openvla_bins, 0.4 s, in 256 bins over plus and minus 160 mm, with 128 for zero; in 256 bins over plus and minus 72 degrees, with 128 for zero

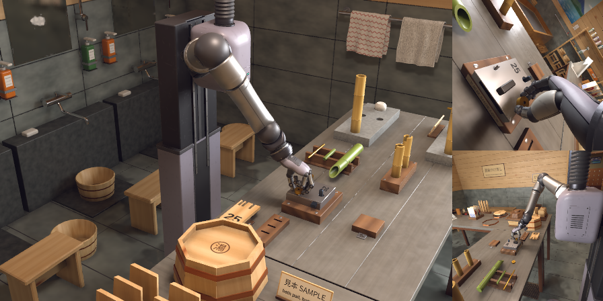R 213 113 1579, 1 89 45, 92 17 -35, 17, tips 13 24 104, 19 53 104, 6 54 104, -8 34 51. Base. Camera 874, 0 -90 -44

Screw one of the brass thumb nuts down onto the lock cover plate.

127 128 127 129 210 168 6 128 128 128 128 129 128 128 128 128 128 129 126 128 128 128
